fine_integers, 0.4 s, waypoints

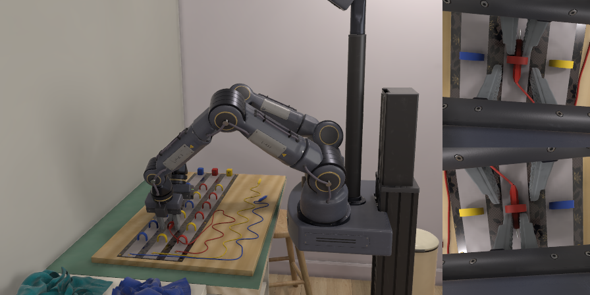R 545 122 841, 1 37 -93, 100 -2 0, 10. L 547 164 843, -1 -37 -93, -100 2 0, 41. Base. Camera 64 1595 1478, 20 -95 -25, -98 -20 -3
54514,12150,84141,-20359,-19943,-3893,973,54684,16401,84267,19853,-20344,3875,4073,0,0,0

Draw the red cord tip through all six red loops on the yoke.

54407,7854,84072,-20368,-19938,-3916,73,54550,12120,84300,19853,-20344,3871,4073,0,1,1
